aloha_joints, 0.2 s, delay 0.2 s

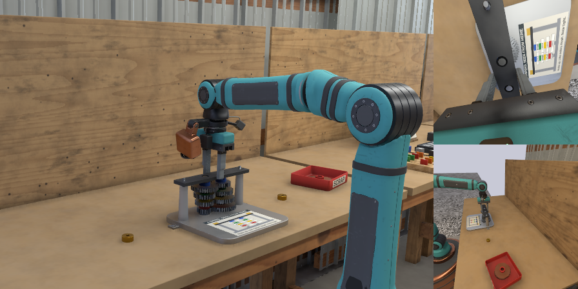R joints 10 -6 103 0 83 -98, 582 -91 130, 0 0 -100, -100 4 0, 44. Camera -459 1051 525, 66 -73 -20, -74 -67 3
[0.174, -0.113, 1.804, 0.003, 1.446, -1.709, 0.40]

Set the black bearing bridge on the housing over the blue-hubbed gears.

[0.173, -0.111, 1.812, 0.003, 1.438, -1.708, 0.30]
